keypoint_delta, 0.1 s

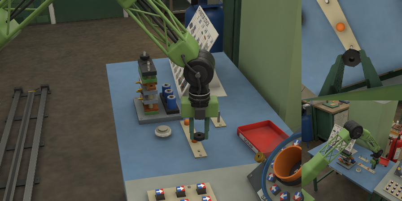R 117 735 1136, 0 100 0, 100 0 -5, 34. Base. Camera 793, -2 46 89, 100 5 0

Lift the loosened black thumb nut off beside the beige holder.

R500508501534500499467500503 B500500500
